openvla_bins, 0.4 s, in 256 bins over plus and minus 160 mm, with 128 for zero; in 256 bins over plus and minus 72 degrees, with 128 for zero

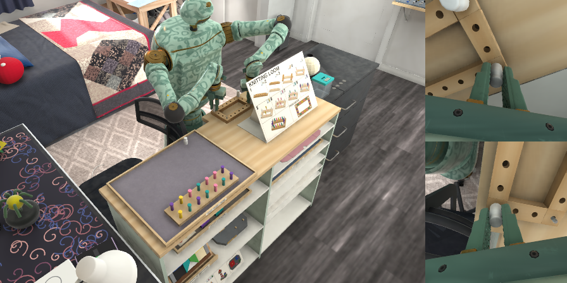R 9 -175 1696, 2 74 67, 93 23 -28, 17. L 201 -218 1741, 2 74 67, 99 -9 7, 17. Base. Camera 1050, -2 -74 -67

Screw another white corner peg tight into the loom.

128 128 128 130 191 184 16 128 128 128 130 190 185 16 128 128 128
